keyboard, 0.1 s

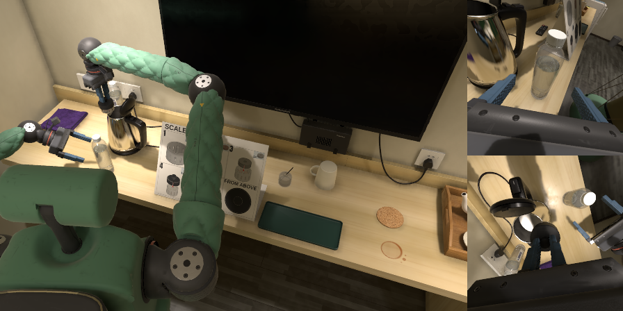R -509 909 1240, 0 100 -1, -51 -1 -86, 18. L -595 1069 1110, 88 47 1, 2 0 -100, 107. Base. Camera 1205, 0 70 71, 100 0 0

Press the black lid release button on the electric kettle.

R> d4 w10 x18
